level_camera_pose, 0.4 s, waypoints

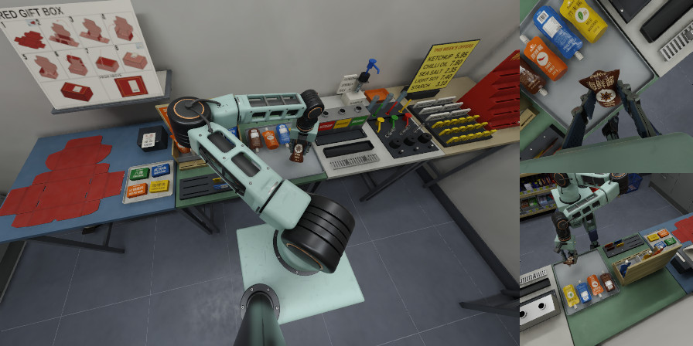R 177 634 489, 8 99 14, 96 -4 -27, 46. Base. Camera 758, 0 87 50, 100 0 0
R544658372508599514596496473046 B500500500

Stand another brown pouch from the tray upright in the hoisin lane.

R549658374501598479600499502046
